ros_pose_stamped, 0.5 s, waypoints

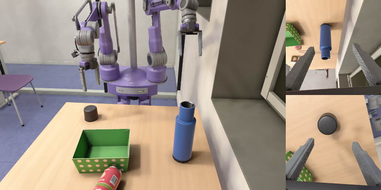R 446 -141 189, 0 0 -100, -88 48 1, 80. L 418 336 358, 58 5 -81, -9 100 0, 80. Camera 1368 196 634, -88 -7 -47, -8 100 0
right_pose: {position: {x: 0.4464, y: -0.1412, z: 0.1890}, orientation: {x: 0.512, y: -0.859, z: -0.003, w: 0.001}}
right_gripper: {position: 0.0800}
left_pose: {position: {x: 0.4182, y: 0.3364, z: 0.3580}, orientation: {x: -0.044, y: 0.951, z: 0.014, w: 0.304}}
left_gripper: {position: 0.0800}

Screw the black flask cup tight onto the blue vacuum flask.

right_pose: {position: {x: 0.4602, y: -0.1591, z: 0.1026}, orientation: {x: 0.648, y: -0.761, z: -0.003, w: 0.001}}
left_pose: {position: {x: 0.5043, y: 0.3047, z: 0.2442}, orientation: {x: -0.056, y: 0.905, z: 0.028, w: 0.421}}
